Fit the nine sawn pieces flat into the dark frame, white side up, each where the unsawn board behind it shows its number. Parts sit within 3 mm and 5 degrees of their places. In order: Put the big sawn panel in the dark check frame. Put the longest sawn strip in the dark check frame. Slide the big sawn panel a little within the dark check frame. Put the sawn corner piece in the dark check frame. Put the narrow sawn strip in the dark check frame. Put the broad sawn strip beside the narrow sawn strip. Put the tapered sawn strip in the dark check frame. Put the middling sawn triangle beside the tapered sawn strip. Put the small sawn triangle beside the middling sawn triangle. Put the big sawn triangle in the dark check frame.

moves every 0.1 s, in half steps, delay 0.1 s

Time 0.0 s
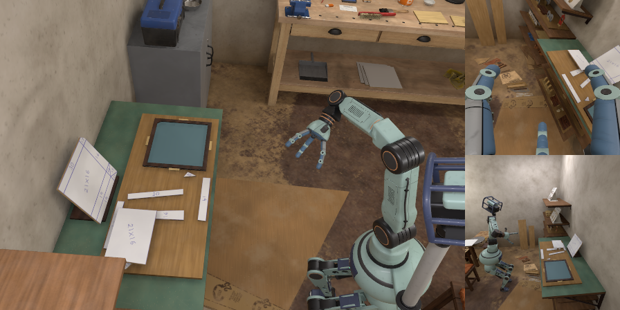C549 R584775493445556438430509571142t500418647i571541647m429541647e651724453

hold
R500496500
R500486500e502486500
R500472500e504472502
R500462500e504462502
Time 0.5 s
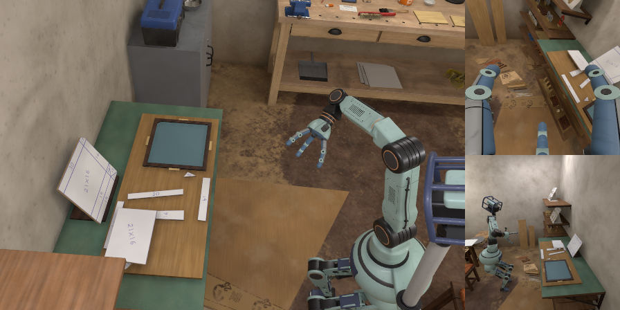C549 R584771493445556438430509571142t500418647i571541647m429541647e651722453

R500454500e504460500
R500448500e504458500
R500454500e502458500
R498458500e502458502
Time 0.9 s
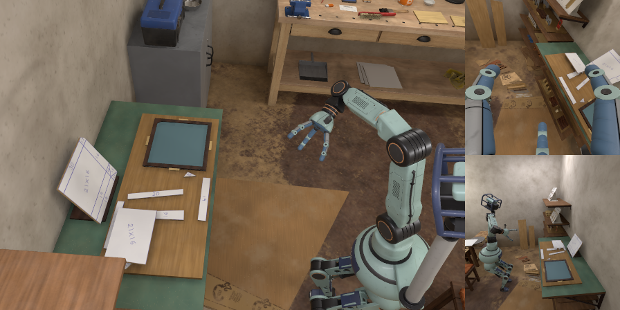C549 R584762493445556438430509571142t500418647i571541647m429541647e652715453

R498456500e502458502
R500456500e502458500
R500458500e502458500
R498460500500500502500e502458502
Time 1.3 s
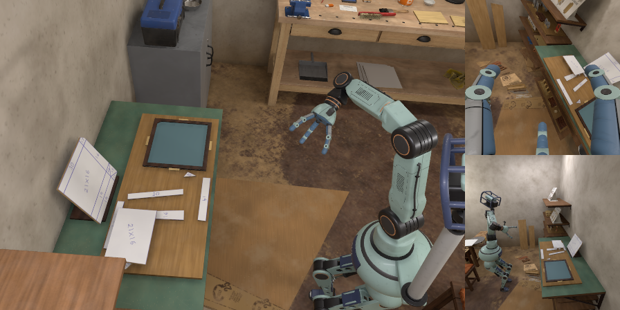C549 R584752493445556438430509571142t500418647i571541647m429541647e652706453

R498460500e502456502
R500460500e502454502
R500462500e502452502
R500462500e502452504
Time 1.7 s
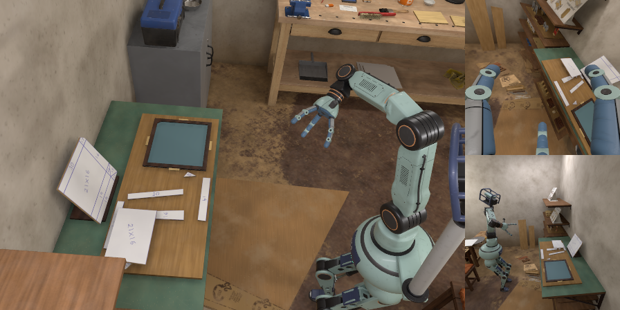C549 R584743493444556438430508571142t500418647i571541647m429541647e653696453

R500468500e500452504
R500482500500500498500e500460506
R500496500e500478504
hold
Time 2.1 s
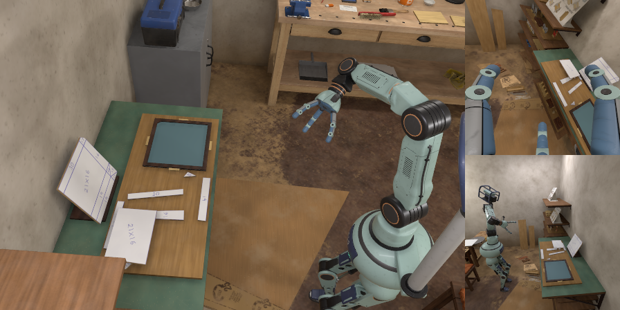C549 R584738493445556438430509571142t500418647i571541647m429541647e653686454

hold
hold
hold
hold
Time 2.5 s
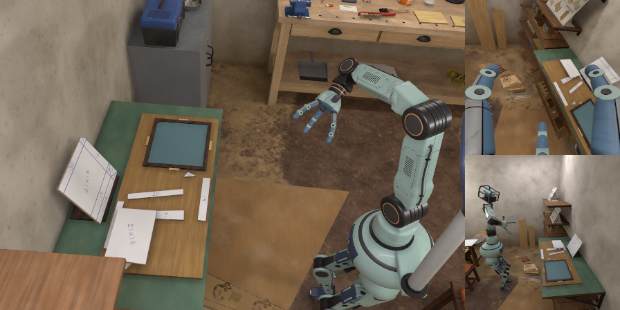C549 R585738493445556438430509571142t500418647i571541647m429541647e653686454

B504498500
B510494501
R498500502 B516489502
B523484503
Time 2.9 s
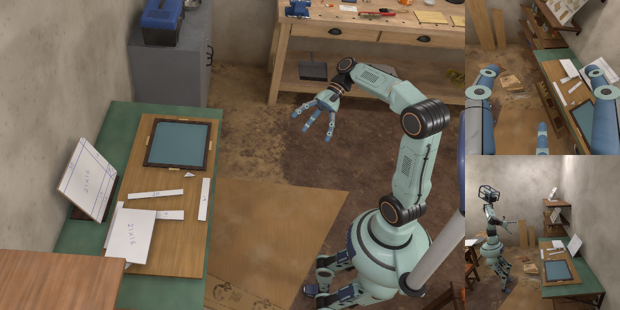C549 R581738495445556438430509571142t500418647i571541647m429541647e650685457

B530480504
B535477505
B540473506
B545470506
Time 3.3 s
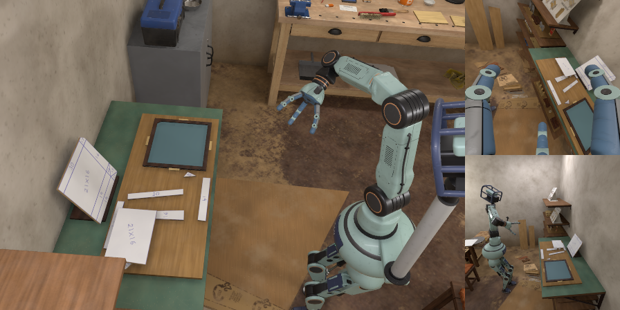C549 R567738506446556438429509570142t500418647i571541647m429541647e636685468

B549468506
B551466506
B553465507
B556463507
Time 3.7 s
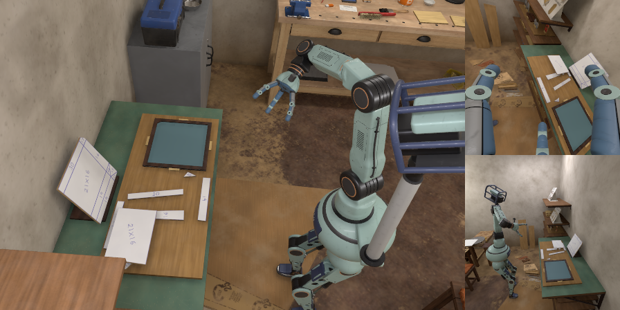C549 R548738519447556437428509569142t500418647i571541647m429541647e621685481

B556463507
B556463507
B555464508
B553465507
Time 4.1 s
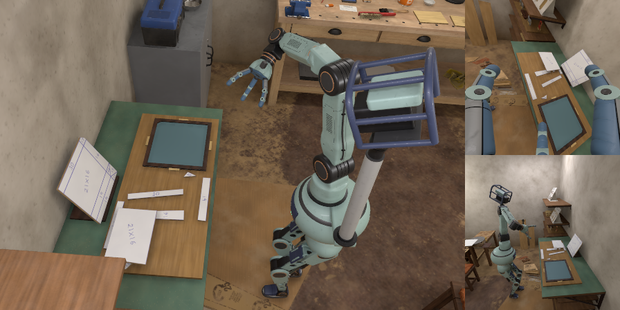C549 R523738536448556435426509567142t500418647i571541647m429541647e597685499

B550467507
B546469506
B543472506
B538475505
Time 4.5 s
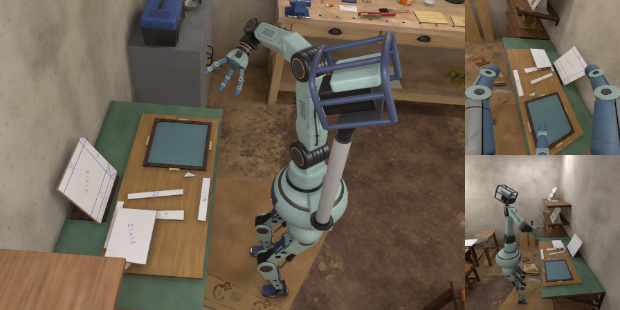C549 R499738551450556434425509565142t500418647i571541647m429541647e571685518

B533478504
B526482503
B520487503
B513492502
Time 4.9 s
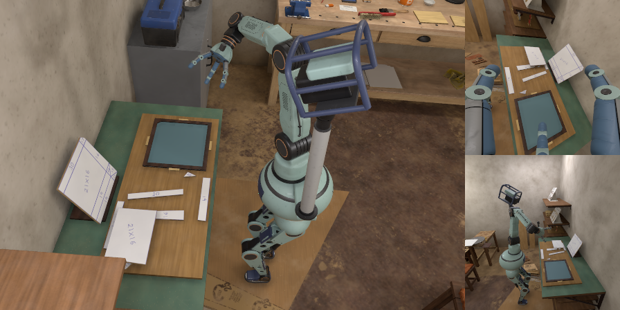C549 R487738559451556434424509564142t500418647i571541647m429541647e561685525

B507496501
hold
hold
hold
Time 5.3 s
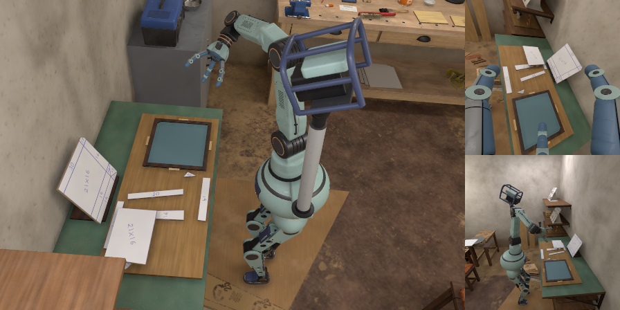C549 R485738560451556434424509564142t500418647i571541647m429541647e557685527

hold
hold
R488508501498500496500t500507500i494497500m506497500
R476518499496502492500t500512500i490494500m510494500
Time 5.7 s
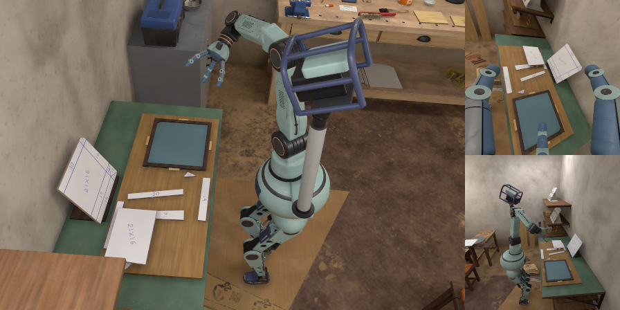C549 R485738560451556434424509564142t500419647i570541647m430541647e557685527

R460530498493504486500t500511500i490494500m510494500
R446540494491506482500t500509499i491495499m509495499
R429554489491508476500t500506500i491495500m509495500
R419564481491508474500t500505500i490495500m510495500
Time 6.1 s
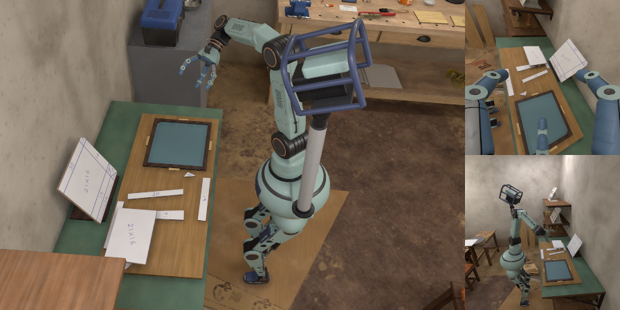C549 R473747558456558432429524566114t500434647i556532647m444532647e550689534

R413574472489508472500t500505500i490494500m510494500
R410580464491510470500t500507500i490494500m510494500
R414580458493510470500t500508500i490494500m510494500
R418582450493510470500t500508500i490494500m510494500
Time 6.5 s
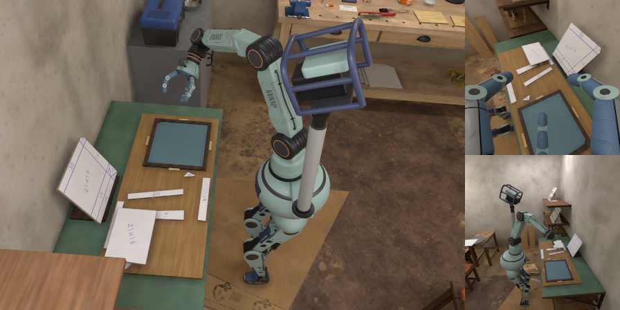C549 R457762552465561430439542567093t500441647i545526647m455526647e539694539

R421582443495510472500t500508500i490494500m510494500
R427580439497510474500t500509500i490494500m510494500
R431580433497510474500t500508500i489494500m511494500
R437582427497510476500t500511500i495497500m505497500
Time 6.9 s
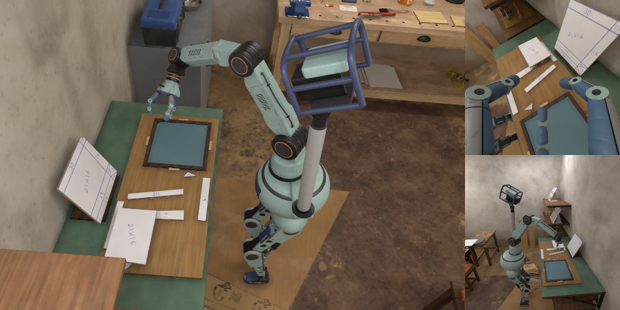C549 R440780540474565429454556568067t500452647i533519647m467519647e524702541

R443582422499510476500t500512500i495497500m505497500
R448582420501510476500t500512500
R454580418501508478500t500503499i495497498m505497498
R458580414501508480500t500511496i483490493m517490493
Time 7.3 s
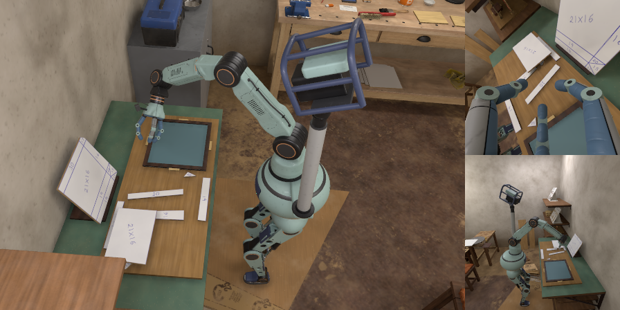C549 R428798523482569430470564571048t500465647i527516647m473516647e511712537

R462580412501510480500t500504499i496498499m504498499
R468580409503510480500t500511498i490494497m510494497
R474582407503510480500t500499502i509505503m491505503
R480580407503508482500
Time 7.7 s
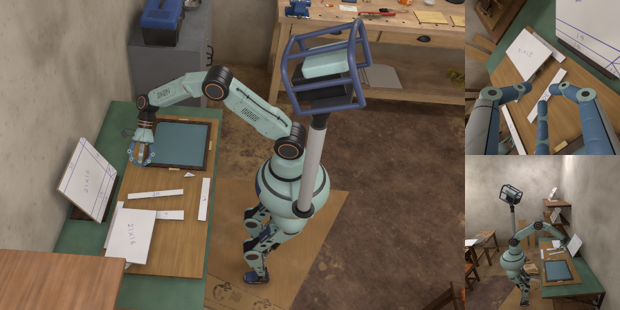C549 R420818501490572432487567573028t500474645i517510644m483510644e497725527

R486576409505508484500
R492570414505508484500
R497558426503508488500
R499548440504506490500
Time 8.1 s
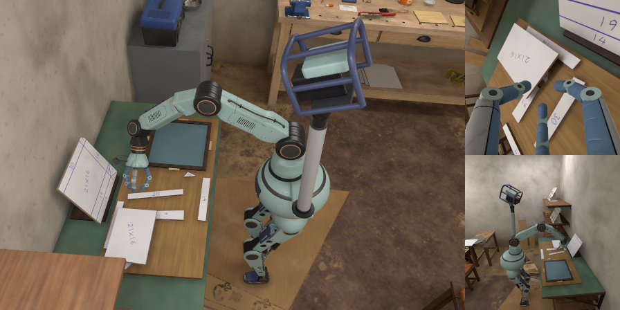C549 R418832484495575434498566575043t500470646i526515646m474515646e492733520

R500534456504504494500
R501524470502502496500
R499512484
hold
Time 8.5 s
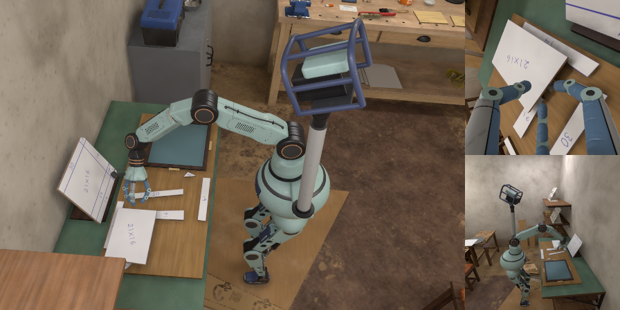C549 R418839475497577436503564577044t500470646i526515646m474515646e489738514

hold
hold
R498522494494502500500
R495544488488504499500
R497548488488502499500
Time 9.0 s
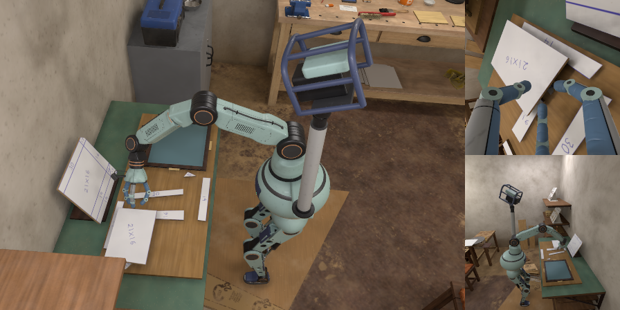C549 R417843474497574433504567574044t500470646i526515646m474515646e487743514

R500536492488500501500
R500522494484500503500
R500512492480500501500
R499504488476500501500
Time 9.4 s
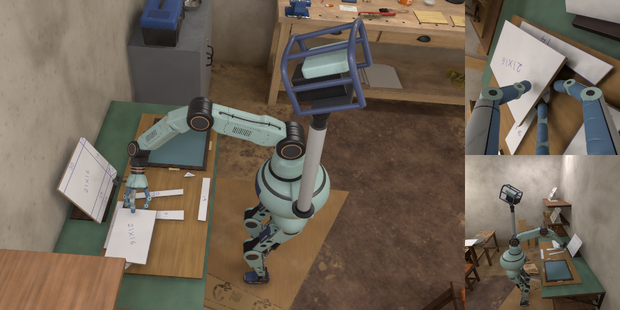C549 R417848472496567426503574567044t500470646i526515646m474515646e485749515

R499502486472500501500
R499502486472502501500
R499504488474502501500
R500502492482500501500
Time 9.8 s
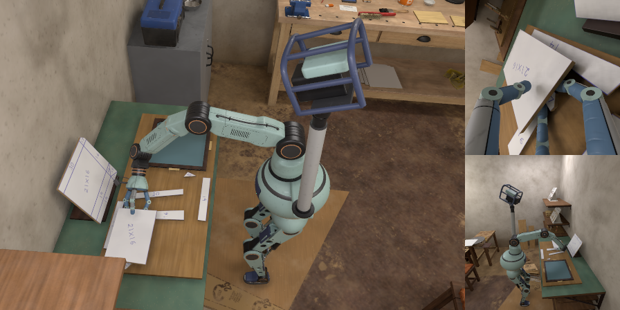C549 R417849469495551414503586551044t500470646i526515646m474515646e483756518

hold
hold
hold
hold
R500496500t500505500i497498500m503498500
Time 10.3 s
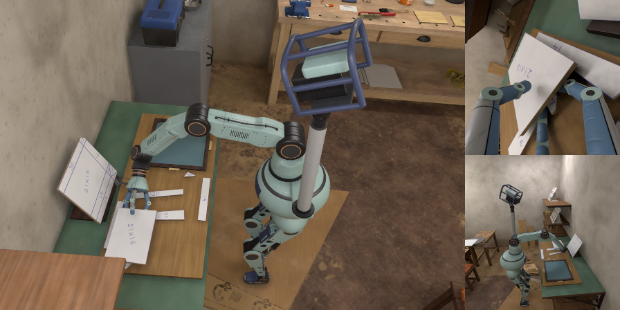C549 R417849468495547412503588547044t500470646i526515646m474515646e482760518

R500494500
R500494500t500505500i497498500m503498500
Rt500505500i496498500m504498500
R500498500t500504500
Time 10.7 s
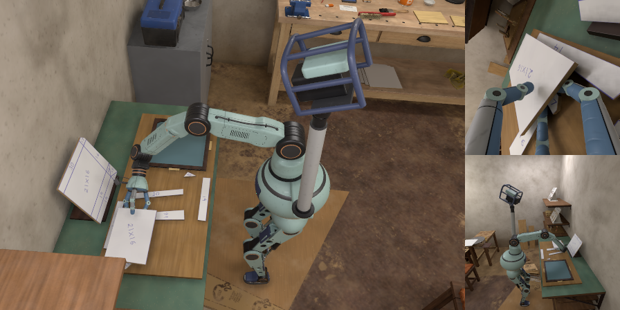C549 R417848468495547412503588547036t500476646i523513646m476514646e483759518

R500498500t500505500i496498500m504498500
R500496500t500505500i496498500m504497500
R500496500t500505500i496497500m504497500
Rt500505500i496497500m504497500
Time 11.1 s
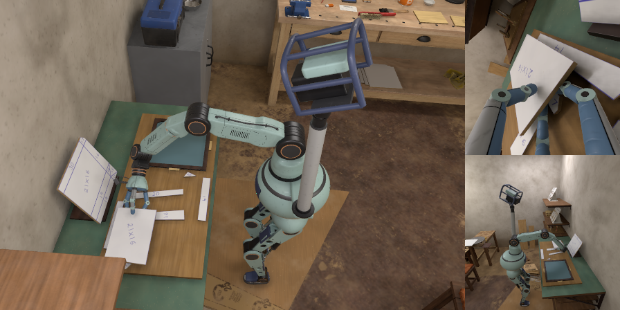C549 R417847468495547412503588547026t500482646i519512647m481512647e483759518

R500498500t500505500i496497500m504497500
R500496500t500505500i496497500m505497500
R500496500500500502500t500499500i495497500m505496500
R500496500i495496499m506496499
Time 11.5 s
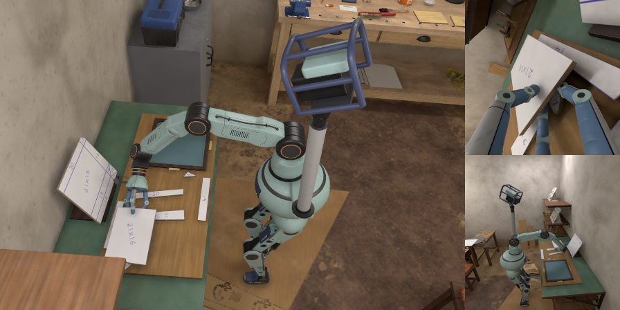C549 R417846468495547412503588547019t500486647i516510647m484510648e483758518

R500494500i494495499m506495499
R500478498i494496499m506495499
R500458494i495496499m505496499
R500444492i495496499m506496499
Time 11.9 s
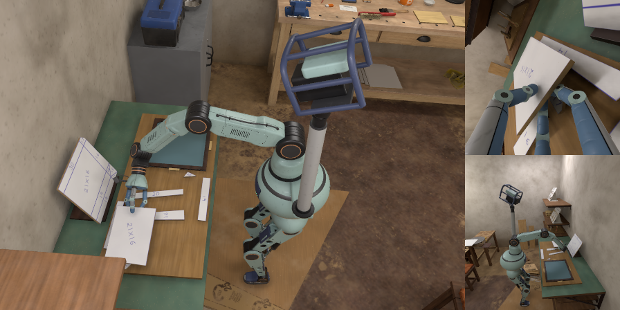C549 R417841468495547412502588547011t500483647i510507647m490507647e484754518

R499438488i495496499m506496499
R499422478i495496499m501498499
R499408468t500507497i493495495m507495495
R502400460502498500500t500519490i480487484m521487484
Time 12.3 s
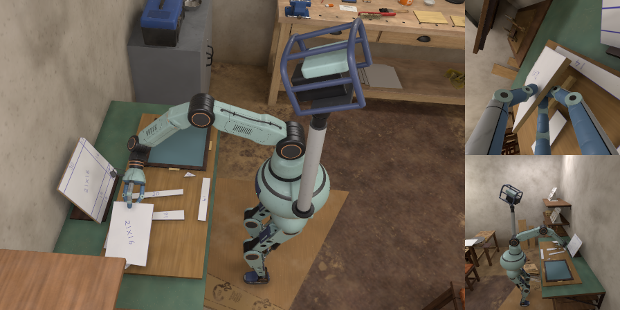C549 R416828464495547412502588547007t500483647i507505648m493505647e486745516

R508398458504494502500t500528482i470481472m531481471
R523398481514484509500t500531480i468480468m534480467
R540406508527472515500
R555410532533460521500t500529481
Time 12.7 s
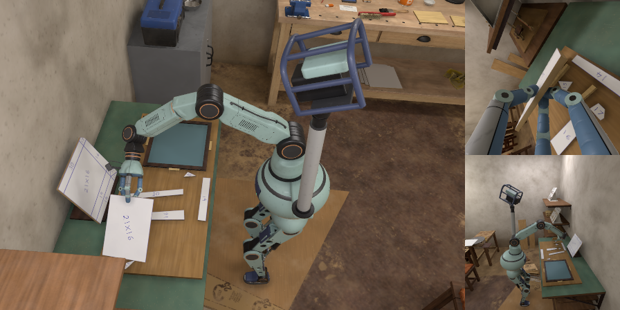C549 R422804459501557418491582557002t500486646i505505646m496505646e496725511

R562418545537452522500
R562428555535448521500
R561436561535444521500
R557444566533442519500
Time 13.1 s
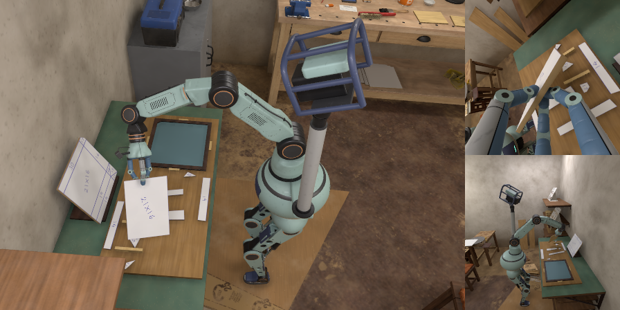C549 R436789470517578440455560566002t500486646i505505646m496505646e507711510

R555448570531440515500
R551456572528438511500
R547462574526436509500
R543472574524436507500
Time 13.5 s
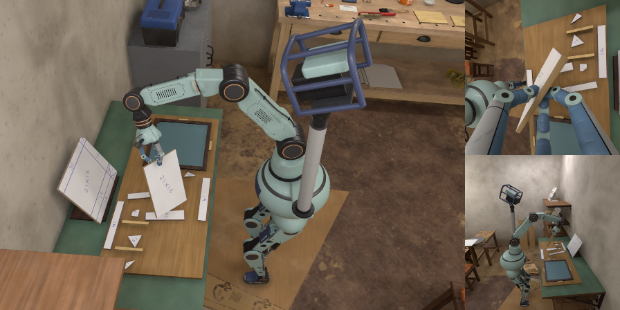C549 R447779486528591469423541549002t500486646i505505646m496505646e515705510

R541478578522434503500
R537484578522434499500
R533490579522434497500
R529500577522434493500
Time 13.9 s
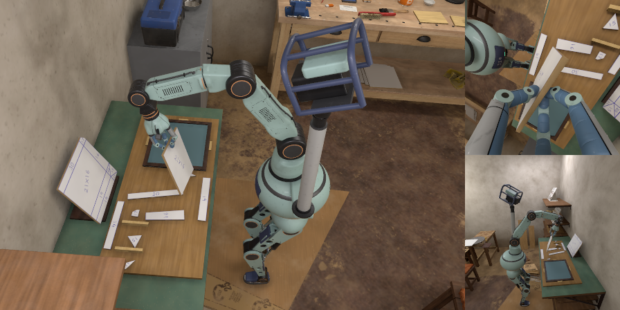C549 R456776504534594499407534513002t500486646i505505646m496505646e520701510

R527506577522434489500
R521514577521434487500
R517518577521434483500m532479468
R513526575521434479500
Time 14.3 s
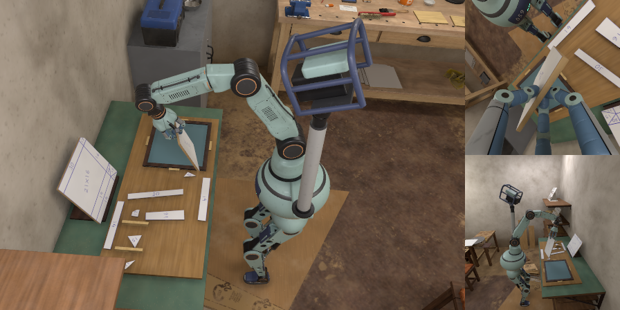C549 R461777519535590526411540479002t500486646i505505646m496505646e522699509

R509534572521438479500
R503542570523438477500
R499550568525438473500
R493556562527440471500
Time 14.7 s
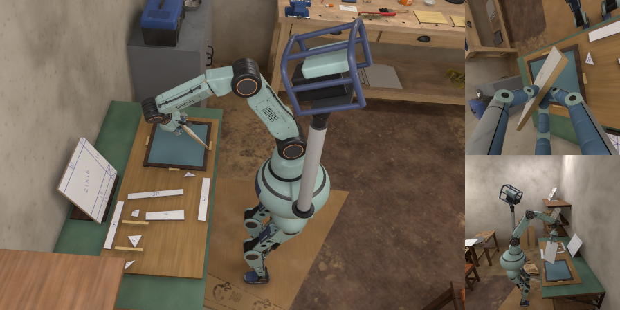C549 R462784536529578555436558451002t500486646i505505646m496505646e523699509

R489564559527442471500
R484572551527446471500
R482578545527448471500
R481574535525458475500
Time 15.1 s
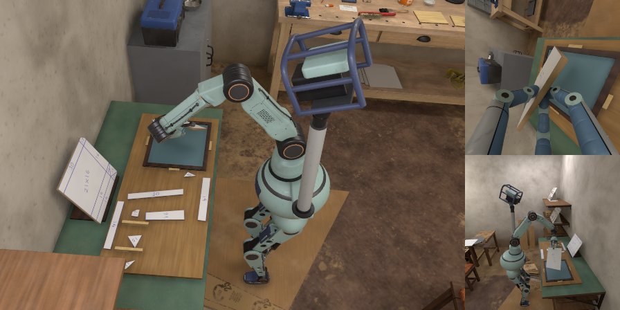C549 R459798549517561578473579444002t500486646i505505646m496505646e516703507

R485566523519468481500
R489558515513476487500
R492548510512484489500
R496526506
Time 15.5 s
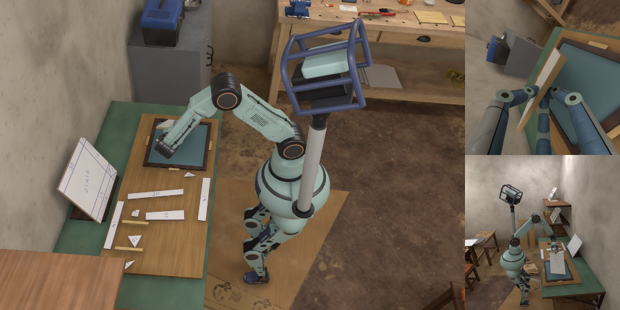C549 R456811554505549587495587451002t500486646i505505646m496505646e507712506

R498510502502496498500
hold
R502500500502500500500
hold
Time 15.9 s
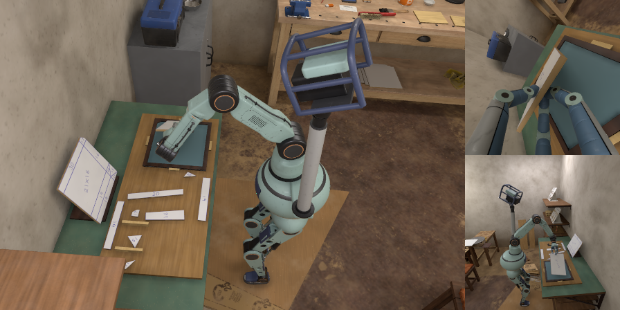C549 R455813554504548588498588453002t500486646i505505646m496505646e505714505

hold
R502508502
R504518506
R504532508
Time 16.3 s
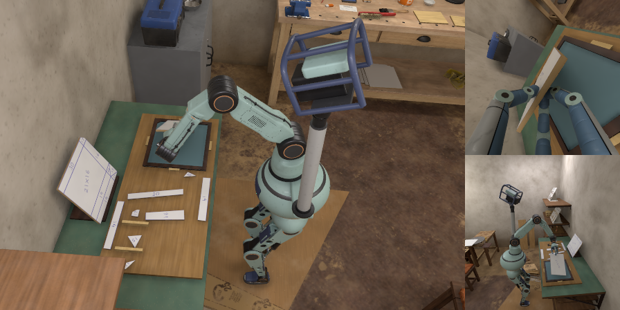C549 R456815555504547588498588453003t500486646i505505646m496505646e504716506

R504542506
R502552490
R499556472502498502500
R499560466
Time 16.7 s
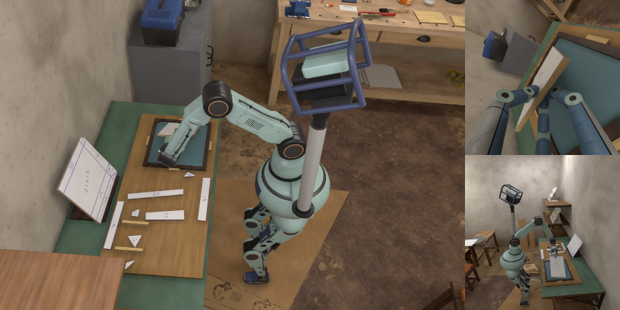C549 R456824554504547588498588453002t500486646i505505645m496505646e500721505

R499564468500500500500
R499562476
R501556482
R501546488t500526483m533478467
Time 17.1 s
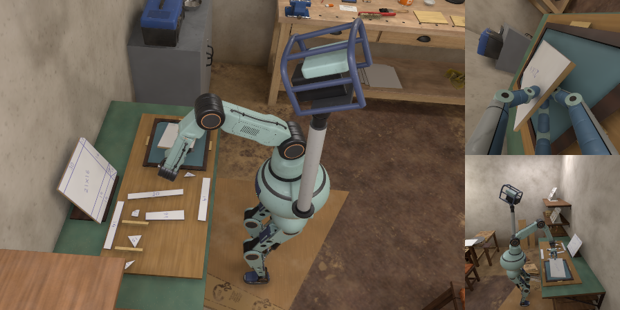C549 R456839547504546589498589454002t500488645i505506646m495506646e492734499

R500534492
R498518496t500525484
hold
Rt500525484
